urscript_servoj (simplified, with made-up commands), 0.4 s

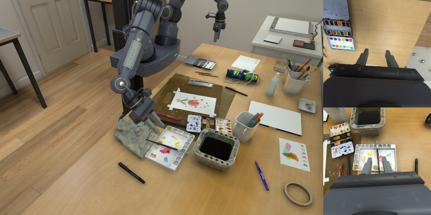R joints 28 45 -53 87 -92 -63 -125, 440 -599 851, 69 8 -72, 11 -99 0, 30. L joints -10 20 -41 118 -8 37 -22, 348 364 872, 0 0 -100, -2 100 0, 50. Torso joints 487. Base. Camera 745 -1110 1438, -39 67 -63, 87 50 1
right: servoj([0.4828, 0.7872, -0.9285, 1.5174, -1.5991, -1.1024, -2.1762])
right: rq_move(185)
left: servoj([-0.1767, 0.3442, -0.7236, 2.0603, -0.1324, 0.6535, -0.3839])
left: rq_move(139)
set_torso([0.487])
set_base([0.000, 0.000, 0.0000])

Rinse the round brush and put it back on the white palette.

halt
